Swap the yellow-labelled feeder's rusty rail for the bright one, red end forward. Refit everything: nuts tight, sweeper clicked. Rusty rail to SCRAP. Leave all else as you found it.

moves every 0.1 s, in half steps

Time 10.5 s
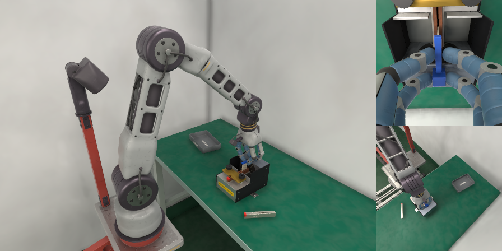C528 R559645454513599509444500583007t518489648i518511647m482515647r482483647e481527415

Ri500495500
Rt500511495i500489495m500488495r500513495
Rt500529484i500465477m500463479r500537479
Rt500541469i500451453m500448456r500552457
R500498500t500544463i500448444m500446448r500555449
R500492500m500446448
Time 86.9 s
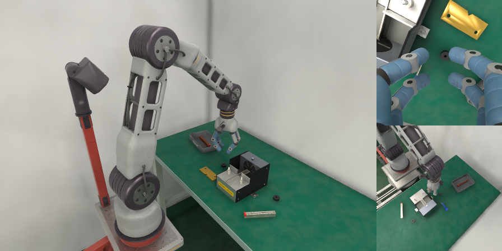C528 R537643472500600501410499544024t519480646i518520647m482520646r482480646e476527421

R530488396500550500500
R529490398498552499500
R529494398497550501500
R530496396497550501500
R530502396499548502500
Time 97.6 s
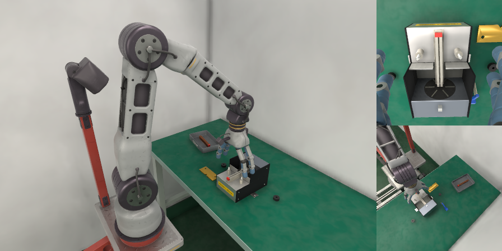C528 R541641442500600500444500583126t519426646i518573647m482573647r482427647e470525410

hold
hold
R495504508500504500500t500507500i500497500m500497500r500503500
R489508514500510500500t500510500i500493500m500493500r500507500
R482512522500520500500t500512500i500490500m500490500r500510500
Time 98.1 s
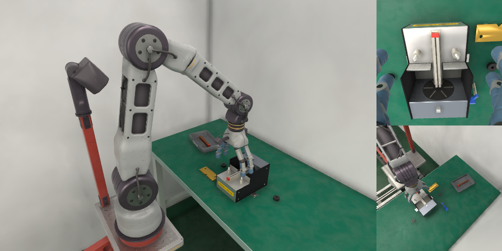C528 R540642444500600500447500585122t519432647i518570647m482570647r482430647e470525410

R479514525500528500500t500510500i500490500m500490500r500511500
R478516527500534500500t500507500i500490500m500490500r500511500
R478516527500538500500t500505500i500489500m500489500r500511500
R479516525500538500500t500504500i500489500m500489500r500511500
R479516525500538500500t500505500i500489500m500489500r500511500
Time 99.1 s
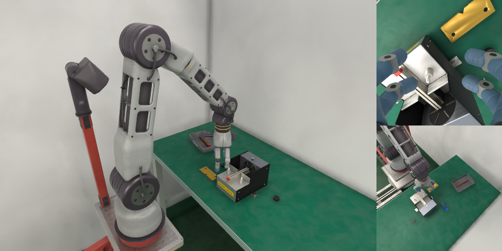C528 R530649456500600499509501600065t519455646i518536638m482536637r482465636e471525415

R483514523500538500500t500508491i500496494m500496494r500504495
R483514520500538500500t500509488i500498497m500498497r500503498
R483514520500540500500t500509490i500501500m500501500r500500499
R484516521500540500500t500513497i500488495m500489495r500512496
R483516523500538500500t500497504i500499500m500499500r500501500
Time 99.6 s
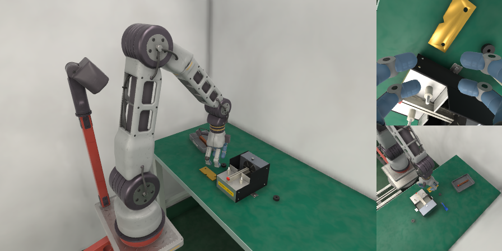C528 R526653462500600499543501590044t519470632i518530631m482530631r482470631e472526418

R482518522502538501500t500497500m500501500
R482520522503538499500t500499497i500501501m500501501r500499500
R483524520500538500500t500502495i500503501m500503501r500497500
R483526520500538500500i500502500
R487528518500536500500
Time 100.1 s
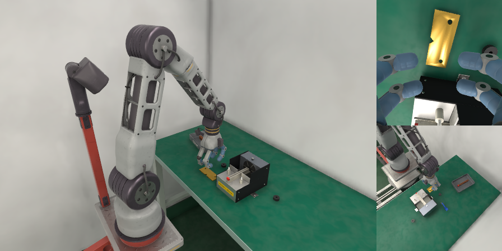C528 R521659467500600499571501571044t519470631i518529631m482529631r482471630e474527423

R489528514500530500500m500501500
R494528510500522500500
R495524504500516500500
R497514501
R499506502
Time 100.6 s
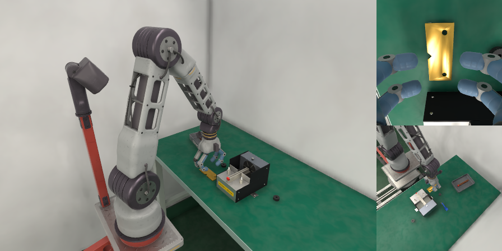C528 R519665469500600499583501556045t519470631i518530631m482530631r482470630e477529427

hold
R500500500
R500504500
R500524500
R502544501
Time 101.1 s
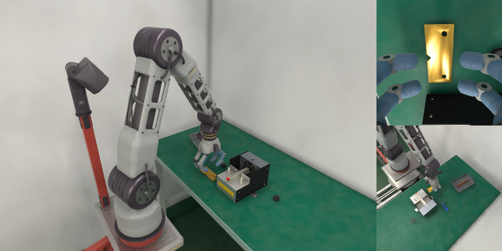C528 R519666469500600499583500556045t519470631i518530631m482530631r482470630e478529428

R500548500500502500500
R499540502
R499526502
R502518501
hold
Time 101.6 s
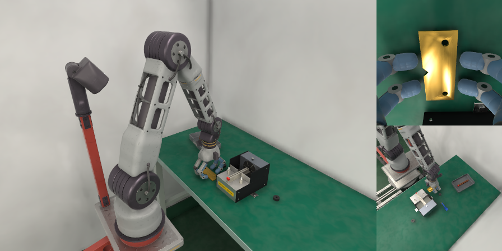C528 R519676470500600499583501556045t519470631i518530631m482530631r482470630e484533434

hold
hold
Rt500505500i500497500m500497500r500503500
Rt500506500i500495500m500495500r500505500
hold
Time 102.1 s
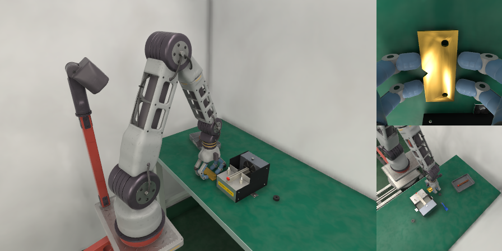C528 R519676470500600499583501556037t519474631i518527630m482527631r482473630e484533435

Rt500501500i500495500m500495500r500505500
Rt500497500i500498500m500495500r500505500
Rt500498500i500499500m500499500r500501500
Rt500502499i500495498m500495498r500505498
hold
Rt500503499i500495498
hold
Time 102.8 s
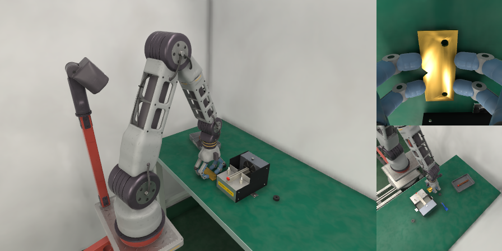C528 R520676470500600499583500556034t519474630i518524630m482524630r482475630e484533434

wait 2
R500492500
R498478499
R501460498t500502499m500495498r500505498
R502444497i500495498r500506498
R507424493t500503498i500494498m500494497r500507497
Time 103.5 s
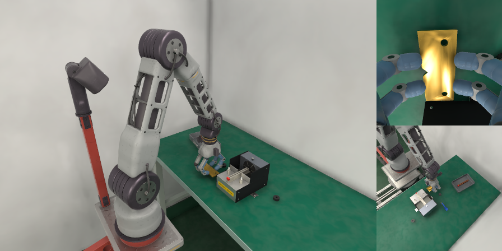C528 R520669469500600499583500556034t519474630i518524630m482524630r482475630e480530429

R512410484t500504498i500493498m500493497r500508497
R525408468502500501500i500492497m500492497r500509496
R536416454t500505498m500491496r500510496
R550436437i500491496m500490496r500511496
R559458426t500506497i500490495r500512495
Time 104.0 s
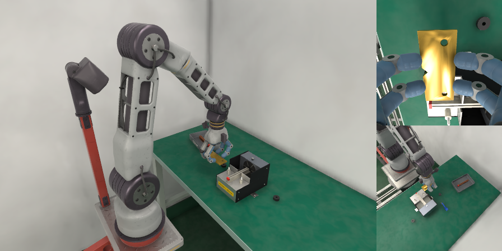C528 R527648460500600501583500556034t519474630i518524630m482524630r482475630e469525415

R560482424i500489495m500489495
R557496429t500507497r500513494
R546512442
R535522456
R521528475
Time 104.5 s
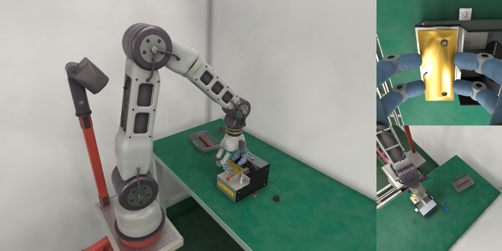C528 R540647444499600501583500556034t519474630i518524630m482524630r482475630e473525412

R510526488
R502516497
R501506498501500498500
R500500500
hold
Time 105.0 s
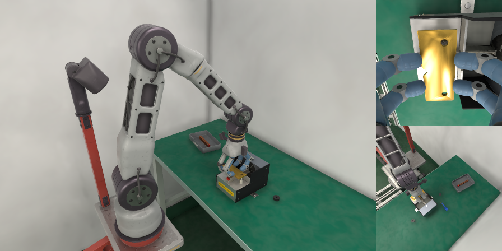C528 R541651442500600501583500556034t519474630i518524630m482524630r482475630e476526412

hold
hold
R502502501497500501500
R502506501
R502508501499500502500
R500506500
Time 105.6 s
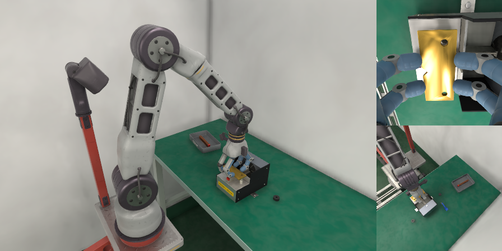C528 R541652442499600500583501556034t519474630i518524630m482524630r482475630e477526413

R500506500
R500506500
R500508500
R500510500
R500512500
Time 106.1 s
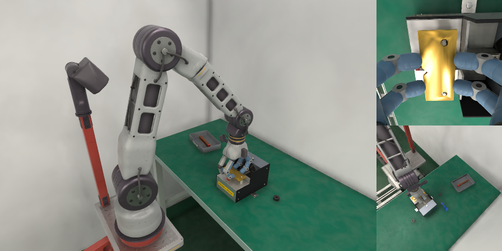C528 R541654442499600500583501556034t519474630i518524630m482524630r482475630e479527414

R500512500
hold
hold
hold
R500500500t500505498i500491497m500491497r500510496
R500500500500502500500t500502499i500497499m500497499r500504499
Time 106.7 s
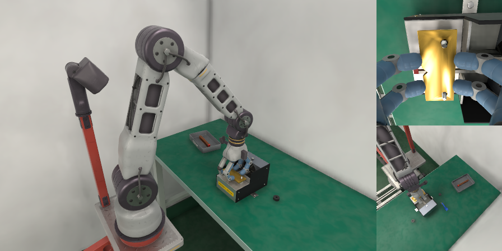C528 R541656442499600500583501556034t519474630i518524630m482524630r482475630e480527414

Rt500499500i500501500m500501500r500499500
R500500500500500500500
Rt500498500
R500498500t500497500i500504500m500504500r500497500
R500484500t500496500i500505500m500505500r500496500
R500466500m500505500r500496500
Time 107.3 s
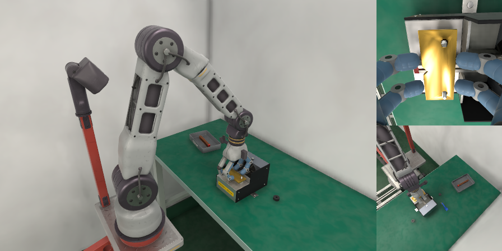C528 R541656442499600500583501555039t519472630i518526630m482526630r482473630e479527414

R500444500
R500434500
R499452502
hold
R500500500
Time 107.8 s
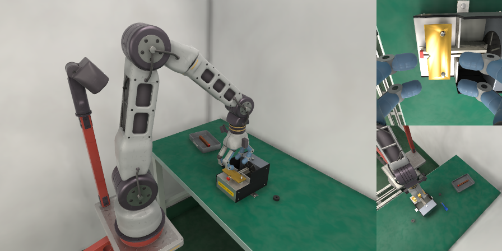C528 R541644442499600500583501555044t519469630i518529630m482530630r482470630e472525411

hold
Rt500500501i500501501m500500501r500500501
Rt500496506i500506506m500505506r500495506
Rt500483514i500519514m500519514r500481514
Rt500471516i500534516m500534516r500466516
Rt500467510i500537510m500537510r500463510
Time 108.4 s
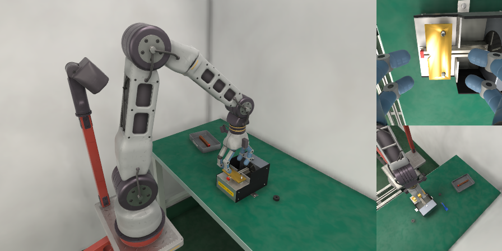C528 R541644442499600500583501555079t519453644i518548644m482549644r482451644e472525411

Rt500473503
Rr500489499
hold
hold
R503494499500498500500t500502500i500498500m500499500r500501500
R507488497500496500500t500506500i500495500m500495500r500505500
